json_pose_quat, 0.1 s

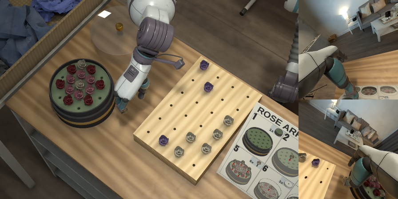R 630 -610 155, -1 -1 -100, 87 -49 0, 28, tips 21 24 153, 22 92 154, 8 54 93. L 830 -53 295, 0 0 -100, -100 0 0, 119, tips 21 13 152, 30 -130 154, 6 -130 154. Camera 1223 -335 1441, -43 -16 -89, -30 95 -3
{"right": {"position": [0.630, -0.610, 0.155], "rotation": [0.004, 0.862, 0.506, -0.006], "gripper": 0.028, "thumb": [0.021, 0.024, 0.153], "index": [0.022, 0.092, 0.154], "middle": [0.008, 0.054, 0.093]}, "left": {"position": [0.830, -0.053, 0.295], "rotation": [0.000, -0.707, 0.707, 0.001], "gripper": 0.119, "thumb": [0.021, 0.013, 0.152], "index": [0.030, -0.130, 0.154], "middle": [0.006, -0.130, 0.154]}}

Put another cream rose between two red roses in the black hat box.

{"right": {"position": [0.654, -0.562, 0.147], "rotation": [0.001, 0.812, 0.583, 0.002], "gripper": 0.029, "middle": [0.008, 0.054, 0.092]}, "left": {"position": [0.831, -0.053, 0.295]}}
